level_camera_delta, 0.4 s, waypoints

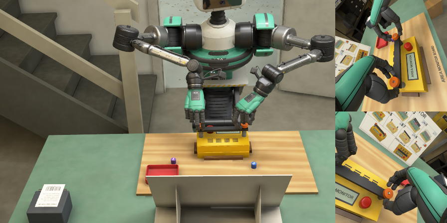R 68 1017 1540, 3 100 0, -9 0 -100, 30, tips 15 25 124, 24 70 125, 6 70 125, -10 41 65, -22 39 59. L 236 1018 1530, 1 100 -1, 93 -1 37, 30, tips 15 -24 124, 24 -69 125, 6 -69 125, -10 -40 65, -21 -39 59. Base. Camera 1151, -3 53 85, 100 6 0

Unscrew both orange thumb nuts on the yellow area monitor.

R500502500503603501499t500500500i500500500m500500500r500500501l500500500 L499501502502602501500t499501500m500500500r500500500l500500500 B500500500
